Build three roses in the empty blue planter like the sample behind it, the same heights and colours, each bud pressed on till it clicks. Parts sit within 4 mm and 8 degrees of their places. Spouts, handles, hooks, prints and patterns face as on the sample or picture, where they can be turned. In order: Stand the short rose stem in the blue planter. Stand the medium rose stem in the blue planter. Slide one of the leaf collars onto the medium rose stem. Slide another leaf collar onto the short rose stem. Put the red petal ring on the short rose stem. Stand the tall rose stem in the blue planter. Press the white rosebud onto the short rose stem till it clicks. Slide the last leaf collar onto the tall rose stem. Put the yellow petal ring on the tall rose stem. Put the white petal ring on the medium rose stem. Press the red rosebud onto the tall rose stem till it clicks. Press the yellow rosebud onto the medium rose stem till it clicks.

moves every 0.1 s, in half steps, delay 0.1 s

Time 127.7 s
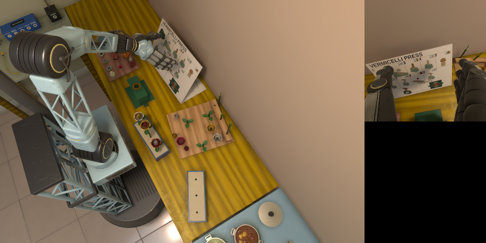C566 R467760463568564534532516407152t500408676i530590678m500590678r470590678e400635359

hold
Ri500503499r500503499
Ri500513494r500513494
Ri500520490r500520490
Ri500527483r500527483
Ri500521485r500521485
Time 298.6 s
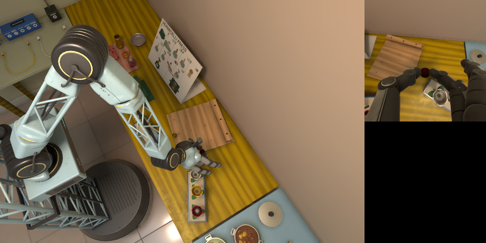C566 R513777329552580530549500413018t500478676i530594676m500519678r470594677e433623350

R500478416498540498500
R498488412498540498500
R496494412500538496500
R492502414500536494500
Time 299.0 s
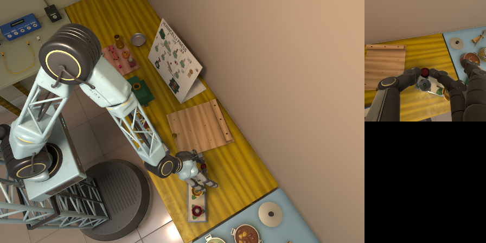C566 R513772308560580510518499402018t500478676i530594676m500519678r470594677e431620347

R488508418500534494500
R488514428500526494500
R488518440500514496500
R490518458498506498500
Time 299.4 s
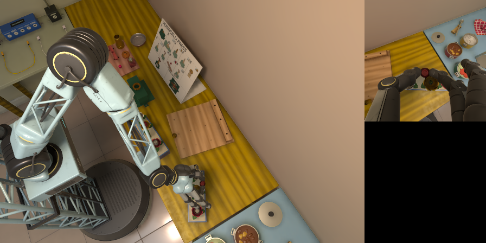C566 R511774291564577498497500400018t500478676i530594676m500519678r470594677e436625347

R490514476
R494508492
hold
hold
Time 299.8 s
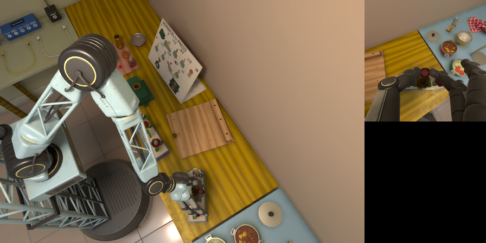C566 R509777286564577497496499400018t500478676i530594676m500519678r470594677e439627347

hold
R500498500
hold
hold
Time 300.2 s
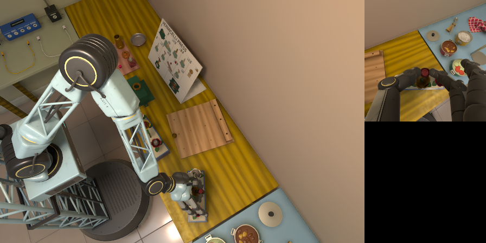C566 R509777286564577497496499400018t500478676i530594676m500519678r470594677e439627347

hold
hold
R496500502
R492502504
R488502506
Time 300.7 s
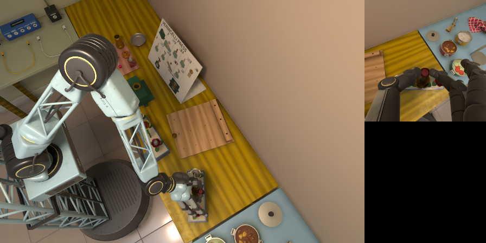C566 R509777286564577496496499400018t500478676i530594676m500519678r470594677e439627347

R488502506
R490502504
R492504504
R492506504
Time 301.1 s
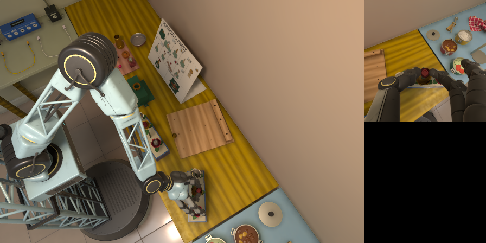C566 R507777288564577496496499400018t500478676i530594676m500519678r470594677e438627348

R494508504
R496510502
R498512502
R498510502
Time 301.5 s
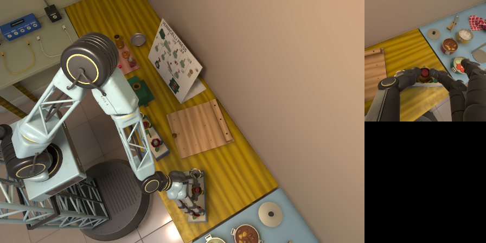C566 R506779288564577496496499400018t500478676i530594676m500519678r470594677e439629349

R498508500
R500506500
R500506500
R500506500
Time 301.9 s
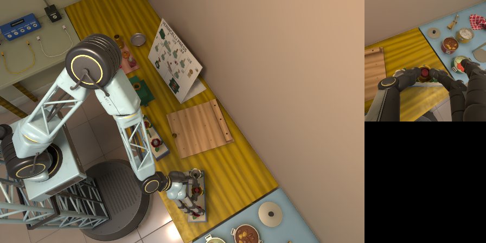C566 R505781288564577496496499400018t500478676i530594676m500519678r470594677e440631350

R500508500
R500510500
R500510500
R500508500
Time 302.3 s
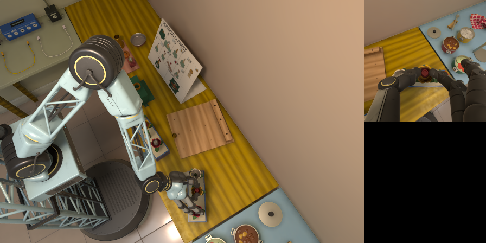C566 R506783288564577497496499400018t500478676i530594676m500519678r470594677e442633351

R500506500
R498506500
R500500500
hold
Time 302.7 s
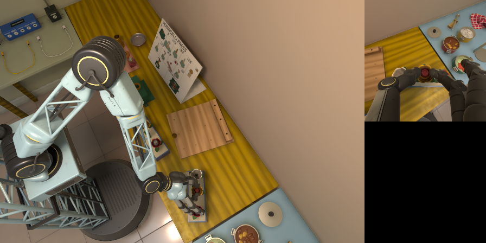C566 R505784288564577496496499400018t500478675i530594676m500519678r470594677e443633351

hold
hold
hold
hold
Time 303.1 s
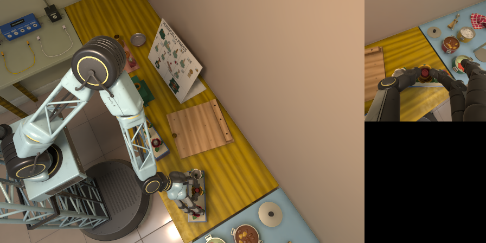C566 R506783288564577496496499400018t500478675i530594676m500519678r470594677e443633351

hold
hold
hold
R500504500t500516494i500502500m500475489r500501499
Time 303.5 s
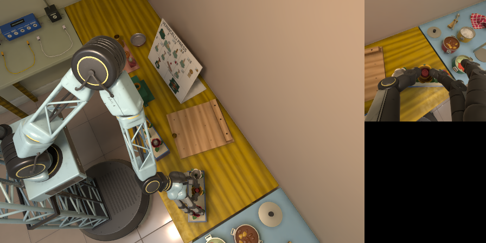C566 R506783288564577496496499400018t500478675i530594676m500519678r470594677e443633351

R500508500t500524489i500503499m500463480r500503498
R500512500t500527487i500501500m500459477r500502499
R500518500t500527487m500459477r500501500
R500520500i500499501r500499501
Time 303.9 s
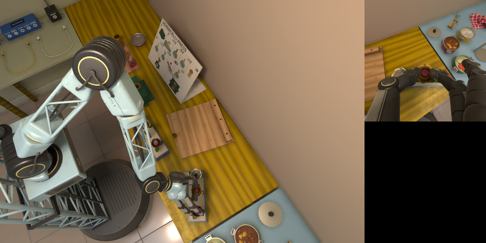C566 R505784288564576496496499400016t500479675i530596675m500519677r470597675e443635351

R500522500r500498501
R500524500
R502526500
hold
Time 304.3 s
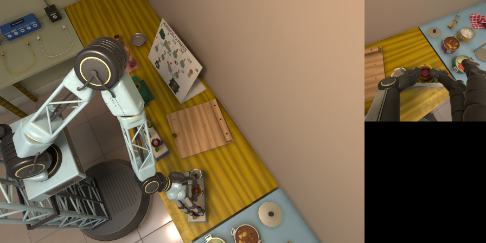C566 R505784288565576497496499400016t500480674i530596676m500519677r470595676e444635352

hold
R502522500
R502516500
R502510500
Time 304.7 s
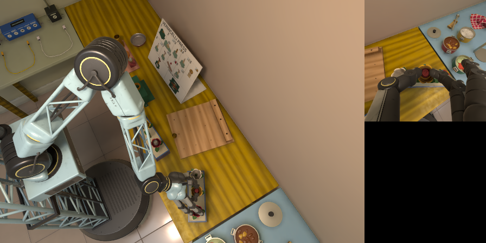C566 R505784288565576497496499400016t500480674i530595676m500520677r470595676e444635351

R502502500t500520492i500499500m500467485
R502498500t500507498m500488497
R502496500t500500499i500501500m500499500
R500496502t500500499i500501500m500500499
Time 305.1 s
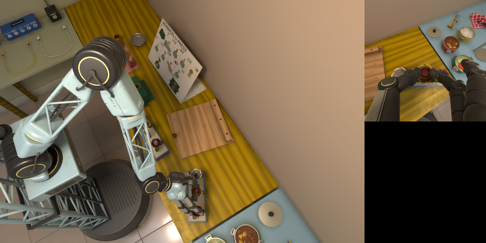C566 R505784288564577496496499400018t500479675i530594676m500520678r470595676e443634351

R500496502t500500499m500500499
R500496500t500500499m500500499
R500494500t500498500m500502500
R500492500t500492500i500509495m500507500r500510495
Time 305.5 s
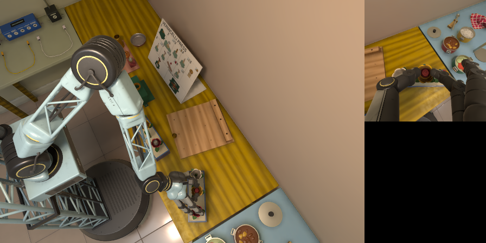C566 R505783288564577496496499400022t500477674i530596676m500522677r470595676e442633351

R500490500t500490501i500516491m500509500r500517491
R500486500t500493501i500520487m500506500r500517490
R500480500i500516489r500516489
R500474500i500513490m500501501r500514490
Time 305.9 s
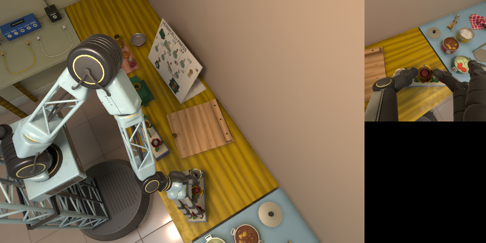C566 R505781288564577496496499400037t500469675i530610668m500530677r470610669e441631350

R500474500t500499501i500508493r500510492
R500480498i500505496
R500486498r500503498
Ri500501499r500504496
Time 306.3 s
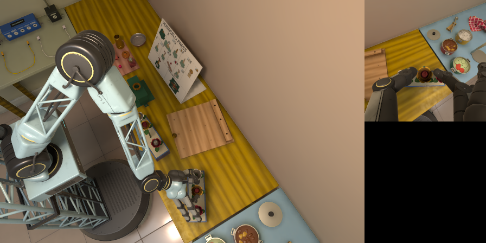C566 R505776288564577496496499400040t500468676i530623658m500531678r470621660e436626349

Rr500503497
Ri500501499
Ri500503497
R500498502i500505496
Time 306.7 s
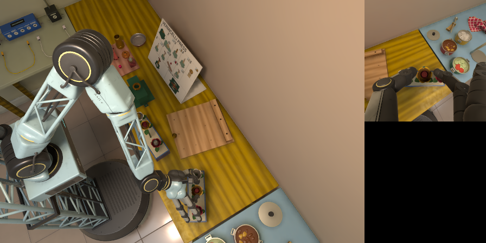C566 R505775288564577496496499400040t500467676i530621660m500531678r470625657e436625349

R498490508
R494484516i500502498
R486484538500498502500
R478490562498494504500
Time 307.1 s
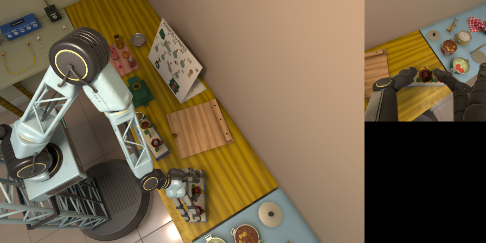C566 R504773291564577497496499400040t500467676i530625657m500531678r470625657e432622350

R472502584494488510500
R466514598490482514500e454482540
R466522602490476516500e458486536
R466526602490474518500e466492532
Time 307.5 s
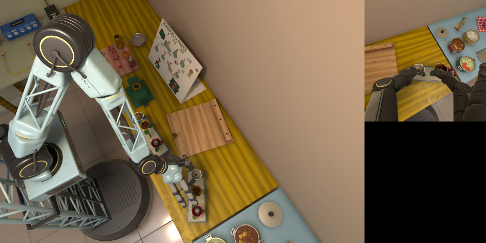C566 R499773306559580498504495400040t500467676i530625657m500531678r470625657e424619357

R466534602492472518500e474498528
R466538600492472518500e482502524
R466544598492470518500
R468546596494470518500
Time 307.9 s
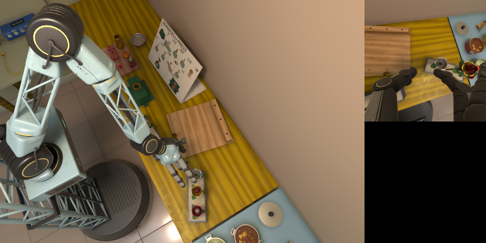C566 R491780328549587503525490404040t500467676i530625657m500531678r470625657e418619364

R468552594496470518500
R470556590496470516500
R470560588496470516500
R470568586498470516500e534534512
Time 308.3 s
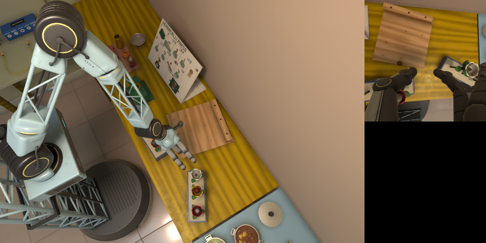C566 R485791348537593508547489412040t500467676i530625657m500531678r470625657e418623370

R474574578498470516500
R478580568500470514500
R480584558500472512500
R484584546502478510500
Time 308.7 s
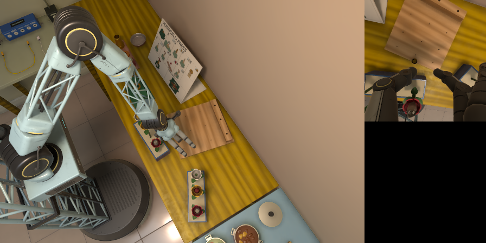C566 R478809367522597513568494427040t500467676i530625657m500531678r470625657e428636377

R490576530502486508500
R494562516502492504500
R496544508
R498528502
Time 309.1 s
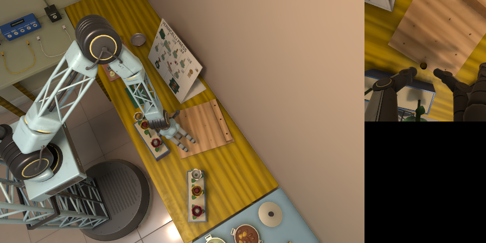C566 R476824373516597516575498434040t500467676i530625657m500531678r470625657e433649383

R500512498
hold
R500500500
hold
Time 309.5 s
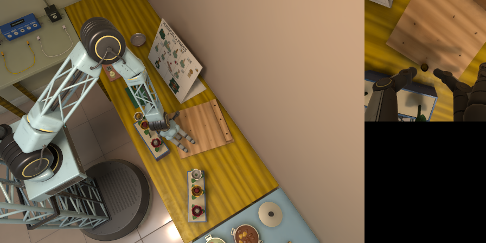C566 R476827373517597516575498433040t500467676i530625657m500531678r470625657e434651385

hold
hold
hold
R500510500t500501500m500499500
R500524502t500504499i500498501m500493498r500498502
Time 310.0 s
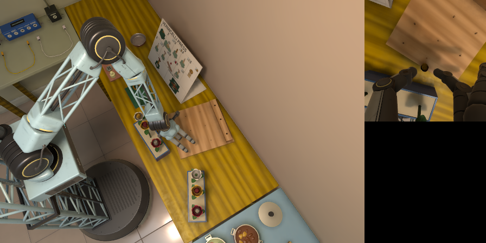C566 R476827373517597516575498433040t500467676i530625657m500531678r470625657e434651385

R500536502t500502500i500500499m500498500r500500501e512534512
R500540502t500503499i500501500m500497499e512538514
R498534498t500507498i500498502m500490497r500497503e508534516
R500522500t500501500i500500501m500498500r500499500e504524514
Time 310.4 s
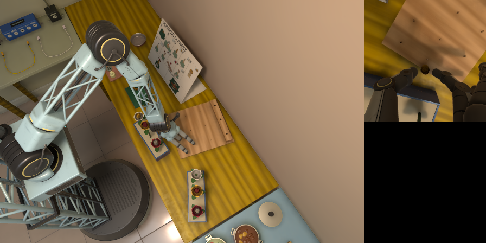C566 R476835373516597516575498433033t500470675i530624657m500527677r470624658e436659388

R500512500t500504499i500497503m500494499r500499501e502514508
Rt500500501i500502499m500502502r500503498e500506504
Rt500503501m500498501
R500500500m500498501
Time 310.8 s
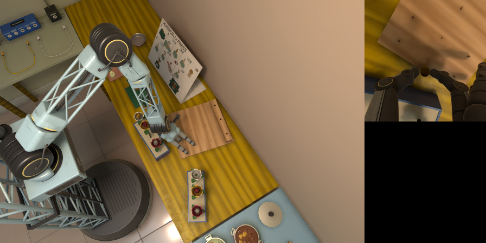C566 R476837373517597516575498433024t500474675i530623658m500521677r470624658e436661389

Rt500504501m500496501
Rt500504500m500496500
Rt500504499i500500499m500494498r500500499
R500500500t500508496i500497503m500486494r500496503
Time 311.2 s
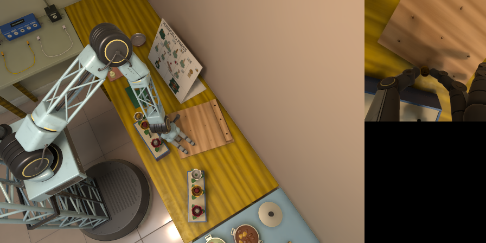C566 R476837373517597516575498433021t500476676i530623658m500520679r470624658e436661389

R500494500t500513495i500493506m500480491r500493506
R500482500t500512495i500492506r500493505
R500466498t500513495i500491506r500494504
R500456500i500493505m500481493r500495504
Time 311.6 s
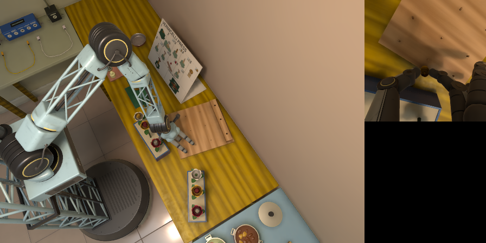C566 R476835373517597516575498433019t500477675i530616664m500519677r470615666e436659388

R500450498498498502500i500492505r500492505
R502452496i500492505
R504462494500498500500
R502476496i500494503r500495503
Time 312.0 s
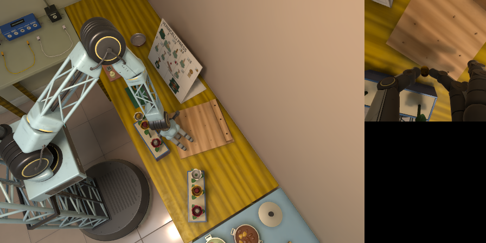C566 R476826373516598515575498434019t500477675i530606671m500519677r470606671e434649382

hold
R500496500i500496502r500496502
Ri500496502
hold
